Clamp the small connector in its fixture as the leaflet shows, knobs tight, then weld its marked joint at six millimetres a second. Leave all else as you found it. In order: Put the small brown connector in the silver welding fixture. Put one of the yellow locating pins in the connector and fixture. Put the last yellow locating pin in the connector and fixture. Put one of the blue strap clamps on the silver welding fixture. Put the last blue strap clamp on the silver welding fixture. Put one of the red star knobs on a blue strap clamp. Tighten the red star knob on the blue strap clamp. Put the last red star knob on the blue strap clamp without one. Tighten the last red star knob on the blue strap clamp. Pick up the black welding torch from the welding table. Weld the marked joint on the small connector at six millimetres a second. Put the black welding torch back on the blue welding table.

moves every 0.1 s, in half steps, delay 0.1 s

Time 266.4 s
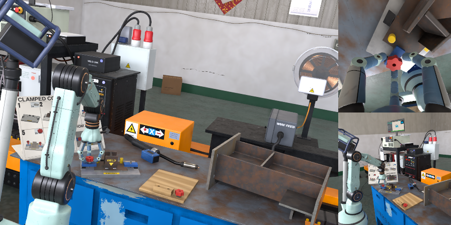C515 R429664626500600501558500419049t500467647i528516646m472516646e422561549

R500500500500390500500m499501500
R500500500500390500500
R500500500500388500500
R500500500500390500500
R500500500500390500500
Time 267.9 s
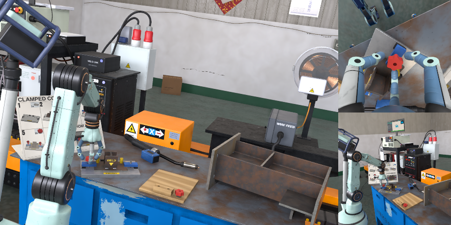C515 R429664626500600500453501588050t500467647i529517646m471517646e422561550

R500500500500390500500
R500500500500392500500
R500500500500390500500
R500500500500390500500
R500500500500390500500
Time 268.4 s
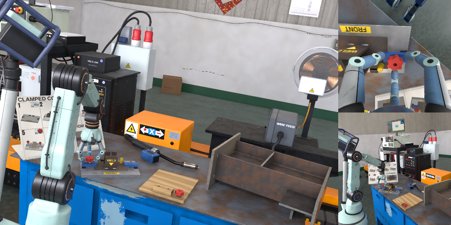C515 R429664626500600500400500493050t500467647i529517646m471517646e422561550

R500500500500390500500
R500500500500390500500
R500500500501388498500
R500500500501390498500
R500500500500398500500
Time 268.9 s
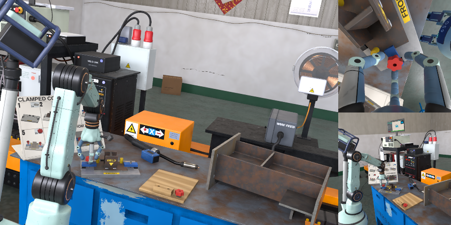C515 R429664626501600500455501411050t500467647i529517646m471517646e422561549

R500500500500436500500
R500500500500478500500
hold
hold
R500498500500500500500t500507500i495497500m505497500
R498496499500498500500t500513500i490494500m510494500
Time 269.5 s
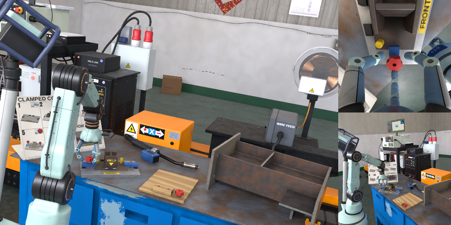C515 R429664626501600500473501404049t500468647i528516646m472516646e422561549

Rt500513500i490494500m510494500
R500500500500508500500t500506500i494497500m504497500
R500500500500548500500t500500499i496497500m500499500
R500500500500590500500t500506498i495497498m505496498
R500502500500608500500t500511496i490494495m511493495
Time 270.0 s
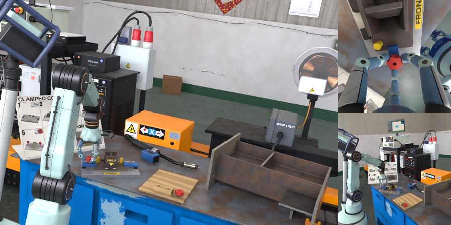C515 R429663626501600500442501418033t500476647i521511647m479513647e422561549

R500502500500610500500t500515495i486493493m515491493
R500500500500610500500
R500500500500612500500m514491493
R500500500500612500500
R500500500500610500500t500512495m514490493
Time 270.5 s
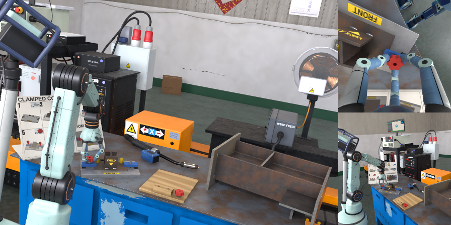C515 R429664626501600500401501510030t500478647i520512646m480513646e422561549

R500500500500610500500
R500500500500610500500
R500500500500612500500
R500500500502612501500
R500500500502610501500
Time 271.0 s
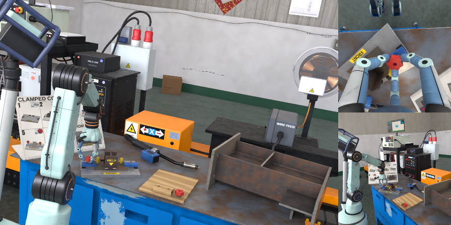C515 R429664626500600499458501591030t500478647i520512646m480513646e422561549

R502500501500612500500
R502500501499612502500
R502500501500612500500
R502500501500612500500
R502500501500612500500i485493493m513490493
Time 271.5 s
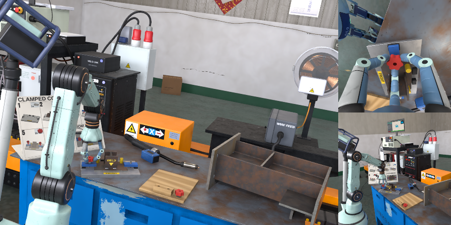C515 R429664626499600499567501575030t500478647i520511646m480512646e422561550

R502500501500610500500
R502500501500610500500
R503500499501610498500
R501500498501610498500
R501500498500612500500
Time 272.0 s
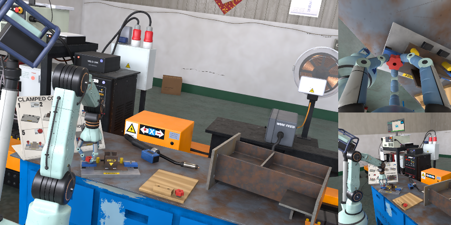C515 R429664626500600500600500490030t500478647i520511646m480512646e422561549

R501500498500610500500
R501500498500612500500
R501500498500610500500
R501500498500612500500
R501500498500602500500t500510496i489495495m510493495
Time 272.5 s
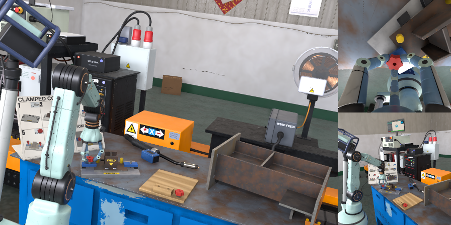C515 R429664626500600501541501409030t500477647i520511646m480512646e422561549

R500500500498560499500t500503499i496498499m504498499
Rt500499500i501501500m499501500
R500500500500500500500t500497500i503502500m498502500
R501500498500488500500t500495500i504502500m496502500
R501500498500450500500t500489499i509505500m491505500
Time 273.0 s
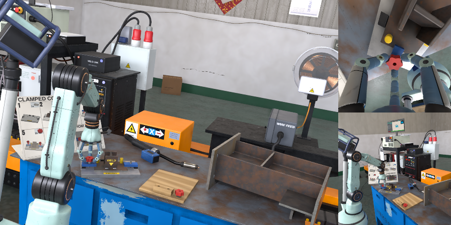C515 R429664626500600500524500403038t500473647i523513646m477514647e422561549

R500500500500410500500t500491499i507504500m494503500
R499500502500394500500t500495499i504502500
R500500500500390500500
R500500500500390500500t500501500
R500500500500388500500
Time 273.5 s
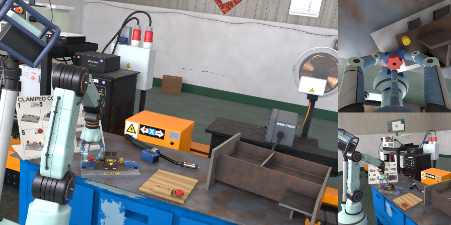C515 R429664626500600500591500459050t500466646i528516647m472516647e422561549

R500500500500390500500
R500500500500392500500
R500500500500392500500
R500500500500390500500
R500500500500390500500
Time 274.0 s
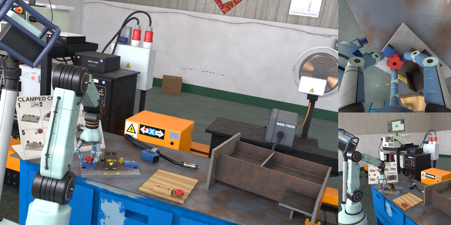C515 R429664626500600500576500565050t500467646i528516646m472516647e422561549

R500500500500390500500
R500500500500388500500
R500500500498392499500
R500500500498390499500
R500500500500390500500
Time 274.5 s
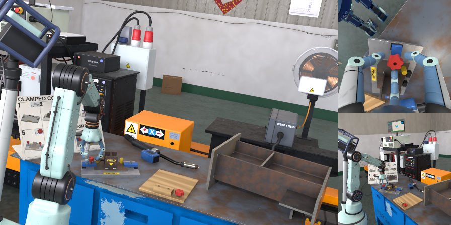C515 R429664626500600499491501600050t500467646i528516646m472516647e422561550

R500500500500392500500
R500500500500392500500
R499500502500390500500
R500500500500390500500
R500500500500390500500
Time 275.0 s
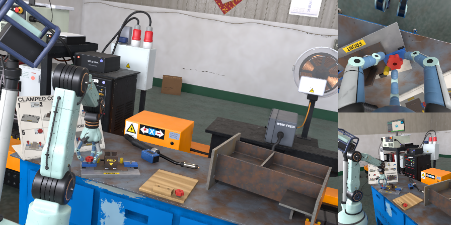C515 R429664626500600500406500534050t500467646i528516646m472516647e422561549

R500500500500390500500
R500500500500390500500
R500500500500392500500
R500500500501390498500
R500500500501390498500
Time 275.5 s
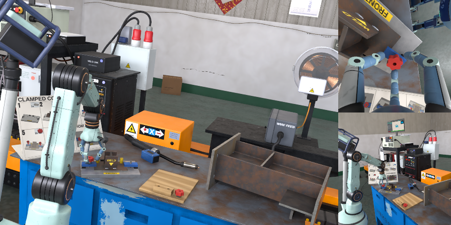C515 R429664626501600500417501444050t500467646i528516646m472516647e422561549

R500500500500392500500
R500500500500398500500
R500500500500436500500
R500500500500476500500
hold
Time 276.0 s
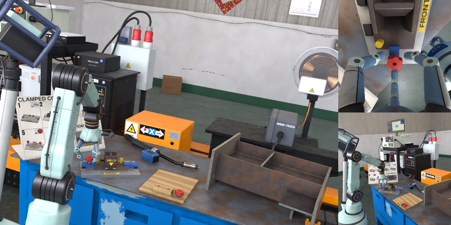C515 R429664626500600500473501404050t500467646i528516646m472516647e422561549

hold
Rt500506500i495497500m505497500
R500500500500500500500t500512500i490494500m511494500
Rt500512500i490494500
R500500500500508500500t500502499i497499499m503498499
R500500500500548500500t500504498i493497497m507496497
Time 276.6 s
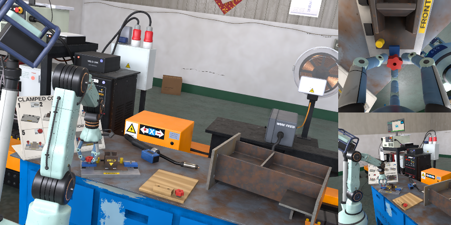C515 R429664626500600501471501404032t500476647i521512647m479512647e422561549

R500500500500590500500t500507497i490495495m510494495
R500500500500606500500t500508497m510493495
R500500500500608500500t500508497i489494496m511492495
R500500500500612500500t500509497i488494495m512491494
R500500500500612500500i487493495
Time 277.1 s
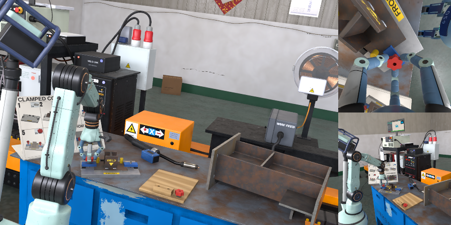C515 R429664626501600500409501458031t500477646i520511646m480512646e422561549

R502500501500612500500t500509496
R502500501500612500500
R502500501500610500500
R502500501500612500500
R502500501500610500500
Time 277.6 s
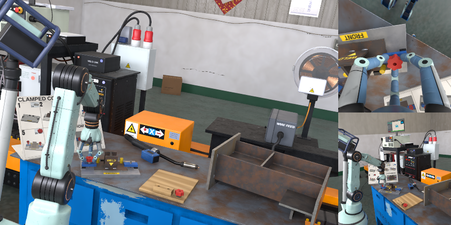C515 R429664626501600499425501566030t500477646i520511646m480512646e422561550

R502500501500610500500
R502500501500612500500
R502500501500610500500
R500500500500610500500
R501500498500612500500
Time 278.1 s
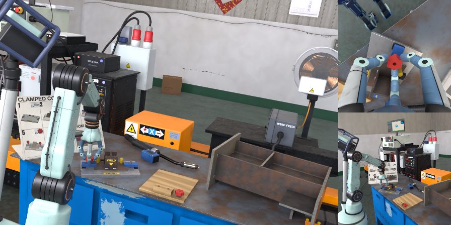C515 R429664626500600499509501600030t500477646i520510646m480512646e422561550

R503500499500610500500
R501500498500612500500i487495494m511490494
R501500498500612500500
R501500498500612500500
R501500498500610500500
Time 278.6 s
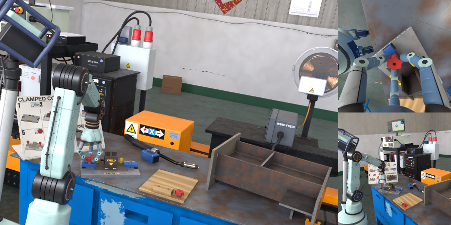C515 R429664626499600500595501531030t500476646i520511646m480511646e422561550

R501500498500610500500
R500498500500612500500
R500498500500610500500
R500500500500610500500
R500500500500610500500
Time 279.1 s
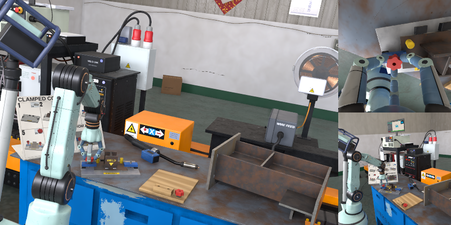C515 R429664626499600501581501442030t500476646i519511646m479511646e422561549

R500498500498610499500
R500498500498602499500t500508498i492495497m510494496
R500500500500562500500t500503499i497498499m503498499
Rt500499500i501500500m499500500
R500500500500498500500t500497500i503502500m497501500
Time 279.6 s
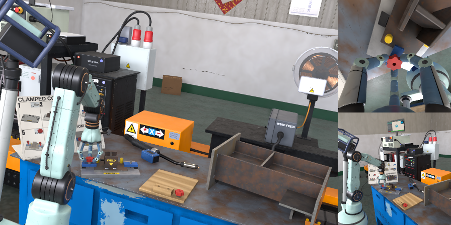C515 R429664626500600501515501401032t500476646i520511646m478511647e422561549

R500500500500486500500t500495500i504503500m496502500
R500500500500450500500t500491500i508505500m493505500
R500500500500412500500t500494500
R500500500500394500500m496503500
R500500500500390500500m499501500
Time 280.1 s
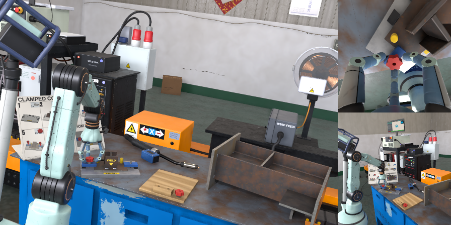C515 R429664626500600500566501425049t500467646i528516646m471516647e422561549

R500500500500390500500
R500500500500388500500
R500500500500390500500
R500500500500390500500
R500500500500390500500
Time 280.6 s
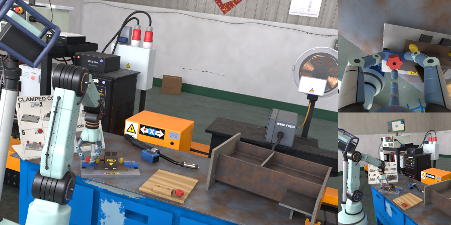C515 R429664626500600500598500519050t500467646i529517646m471516647e422561550

R500500500500390500500
R500500500500390500500
R500500500500392500500
R500500500500392500500
R500500500500390500500
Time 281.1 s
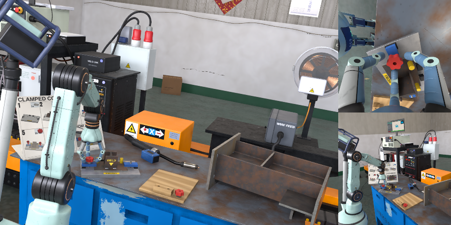C515 R429664626500600500533500594050t500467646i529517646m471516647e422561550

R499500502500390500500
R499500502500390500500
R500500500498390499500
R500500500498390499500
R500500500500390500500
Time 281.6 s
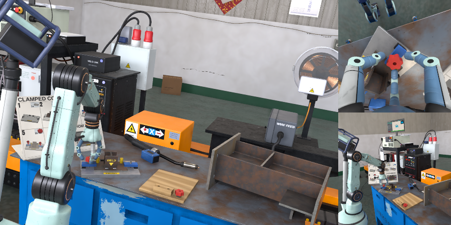C515 R429664626500600499435501576050t500467646i529517646m471516647e422561550

R500500500500392500500
R500500500500390500500
R500500500500390500500
R500500500500388500500
R500500500500390500500
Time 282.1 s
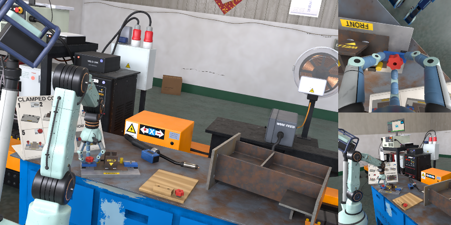C515 R429664626501600500401500483050t500467646i529517646m471516647e422561550

R500500500500390500500
R500500500500390500500
R501500498500392500500
R501500498500396500500
R500500500500436500500
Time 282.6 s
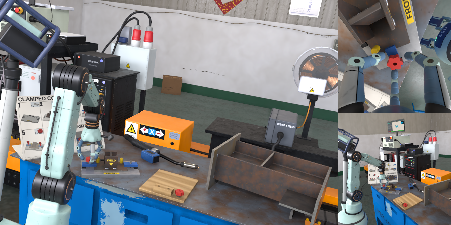C515 R429664626500600500463500407050t500467646i529517646m471516647e422561549

R500500500500478500500
hold
R500500500
hold
hold
Rt500511501i490494501m511494500
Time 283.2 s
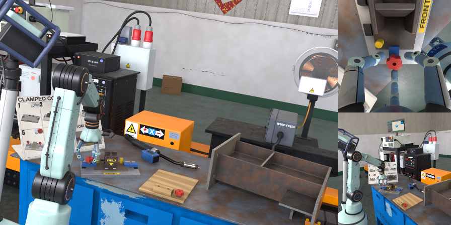C515 R429664626500600500472500404050t500467646i529517646m471516647e422561549

R499500502500498500500
Rt500511500i490494500m511494500
R500500500500510500500t500504498i495497498m505497498
R500500500500548500500t500505497i493496496m508495496
R500500500500588500500t500507496i490495495m511493494
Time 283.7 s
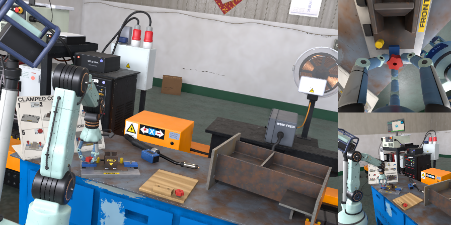C515 R429664626500600500458500409031t500477646i521511647m480512647e422561550

R500500500500606500500t500508497
R500500500500612500500t500509497i488495495m511492495
R500500500500612500500t500510496i487494494m512491494
R500498500500610500500i486494494m513491494
R500498500500612500500
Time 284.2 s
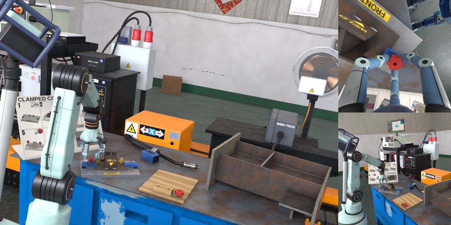C515 R429664626500600500400500499030t500477646i521511646m480512646e422561550

R500500500500610500500
R500500500500612500500
R500498500500610500500
R500498500500610500500
R500500500500612500500
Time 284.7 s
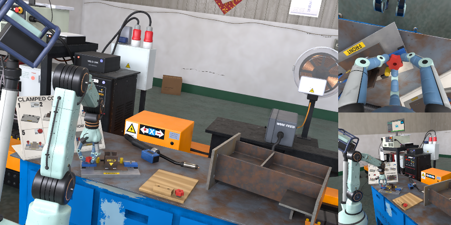C515 R429664626500600500441501580030t500477646i521511646m480512646e422561550

R500500500500612500500
R502498501499610502500
R502498501499610502500
R500500500500612500500
R500500500501612498500i486495494m512491493
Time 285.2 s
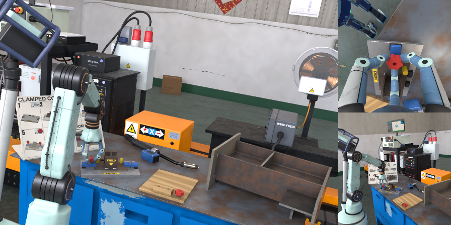C515 R429664626500600499550501587030t500477646i521511646m481511646e422561550

R500498500500612500500
R502498501500612500500
R502500501500612500500
R500500500500612500500
R500498500500612500500
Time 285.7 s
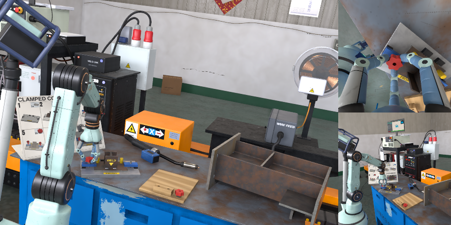C515 R429664626499600500599501510030t500477646i520511646m480511646e422561550

R502498501500610500500
R500500500501610498500
R500498500501612498500
R500498500500610500500
R500498500500610500500
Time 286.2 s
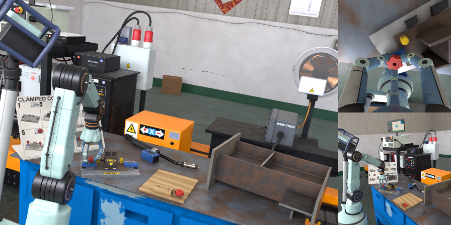C515 R429664626500600501559501419030t500477646i519512646m479511646e422561549

R500498500500604500500t500508497i491496496m510493495
R500498500500562500500t500503499i497498499m504498499
Rt500499500i501500500m499500500
R500500500500498500500t500497500i503502500m497501500
R500500500500488500500t500495500i504503500m496502500
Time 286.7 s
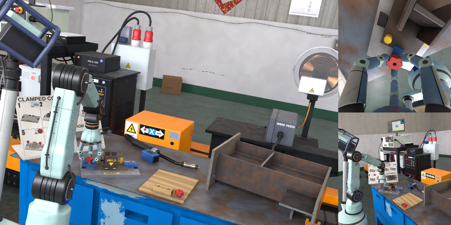C515 R429664626500600501517501401035t500475646i522513646m477512647e422561549

R500500500500448500500t500490500i508505500m493505500
R500500500500408500500t500493500i506503500
R500500500500388500500m496503500
R500500500500384500500
R500500500500386500500
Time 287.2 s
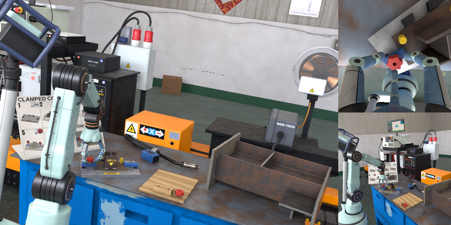C515 R429664626500600501582501443049t500467646i528516646m471516647e422561550

R500500500500386500500
R500500500500384500500
R500500500500384500500
R500500500500388500500
R502500501500386500500
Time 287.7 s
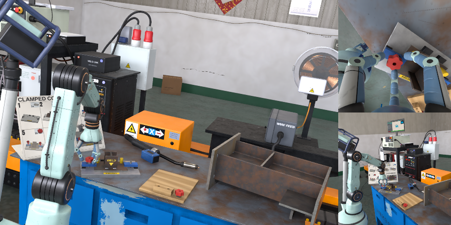C515 R429664626500600500589500546050t500467646i528516646m471516647e422561550

R502500501500386500500
R500500500500384500500
R500500500500386500500
R500500500500388500500
R500500500500386500500
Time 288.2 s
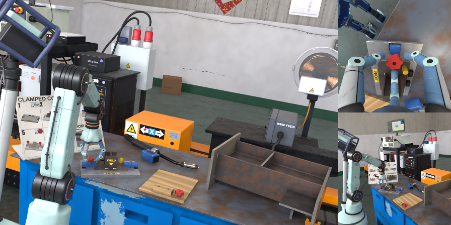C515 R429664626500600500502500600050t500467646i528516646m471516647e422561550

R500500500500386500500
R500500500500386500500
R500500500500386500500
R500500500500386500500
R500500500501386498500
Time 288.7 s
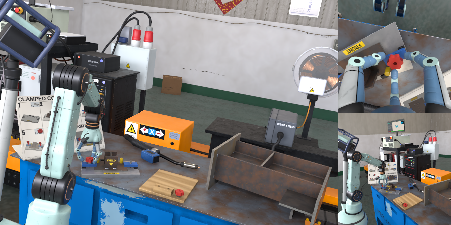C515 R429664626500600500412500547050t500467646i528516646m471516647e422561550

R498500499501388498500
R498500499500386500500
R500500500500386500500
R500500500500384500500
R500500500500386500500
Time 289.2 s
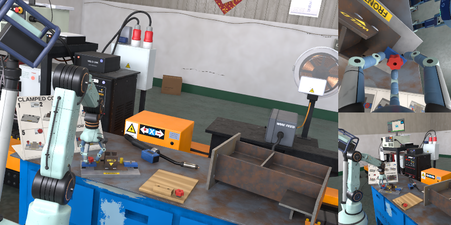C515 R429664626500600500423500436050t500467646i528516646m471516647e422561550

R500500500500394500500
R500500500500434500500
R500500500500476500500
hold
hold
